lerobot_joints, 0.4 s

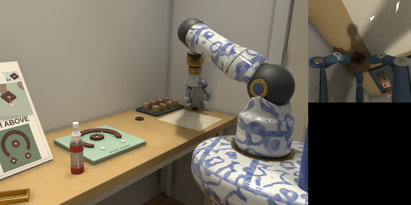R joints 23 66 -56 68 51 68 -97, 429 -470 25, -2 -6 -100, 94 34 -4, 48, tips 0 -32 133, 27 16 132, -27 16 132. Torso joints 480. Base. Camera -24 780 383, 45 -85 -26, -88 -48 3
{"j1.pos": 23.3, "j2.pos": 66.1, "j3.pos": -56.3, "j4.pos": 68.0, "j5.pos": 51.4, "j6.pos": 68.1, "j7.pos": -97.1, "grip.pos": 33, "thumb_x.pos": 0.0, "thumb_y.pos": -32.0, "thumb_z.pos": 132.5, "index_x.pos": 27.3, "index_y.pos": 15.8, "index_z.pos": 132.2, "middle_x.pos": -27.5, "middle_y.pos": 16.2, "middle_z.pos": 132.4, "t1.pos": 479.5, "forward.pos": 0.0, "left.pos": 0.0, "turn_left.pos": 0.0}

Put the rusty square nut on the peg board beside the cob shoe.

{"j1.pos": 24.9, "j2.pos": 68.3, "j3.pos": -54.2, "j4.pos": 66.8, "j5.pos": 52.2, "j6.pos": 66.7, "j7.pos": -97.2, "grip.pos": 34, "thumb_x.pos": 0.0, "thumb_y.pos": -32.7, "thumb_z.pos": 132.5, "index_x.pos": 27.3, "index_y.pos": 15.9, "index_z.pos": 132.1, "middle_x.pos": -27.5, "middle_y.pos": 16.3, "middle_z.pos": 132.3, "t1.pos": 479.6, "forward.pos": -0.1, "left.pos": 0.1, "turn_left.pos": 0.0}
